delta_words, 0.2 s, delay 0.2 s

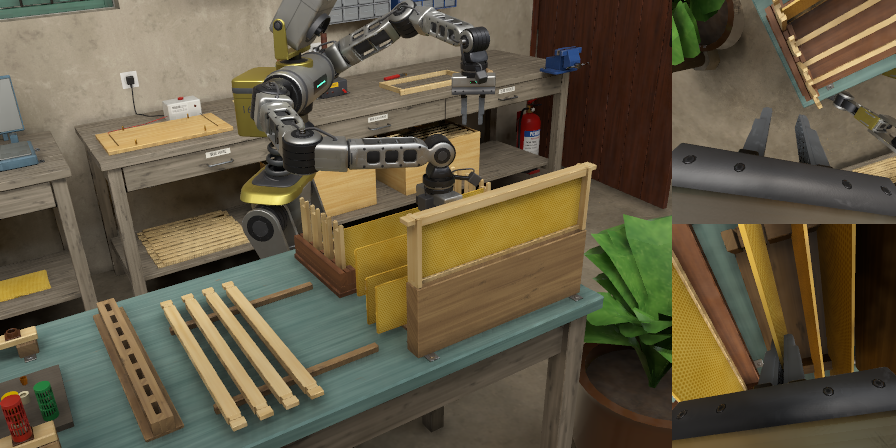R 191 660 1310, 0 100 0, 46 0 -89, 3. L 335 500 1689, 0 100 1, -98 0 20, 30. Base. Camera 801, -3 42 91, 100 6 0

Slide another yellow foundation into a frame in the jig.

R left 15 up 80 away 44 tipaway 0 close 3 L right 0 B500500500
